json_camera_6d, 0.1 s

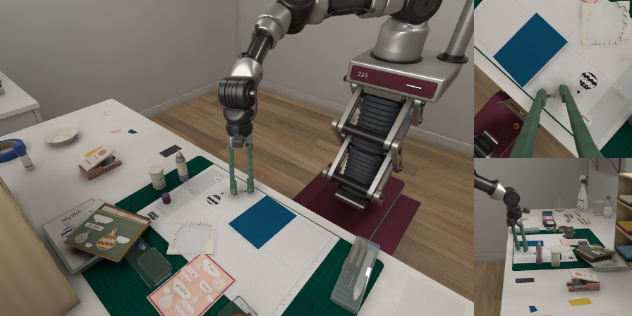R 14 83 787, 5 93 37, -99 10 -14, 28. Camera 557, -2 -80 -59
{"arm": {"position": [0.014, 0.083, 0.787], "rotation": [0.164, 0.355, -0.920, -0.985, 0.104, -0.136], "gripper": 0.028}}

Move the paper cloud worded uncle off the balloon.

{"arm": {"position": [0.023, 0.090, 0.790], "rotation": [0.336, 0.343, -0.877, -0.937, 0.214, -0.275], "gripper": 0.029}}
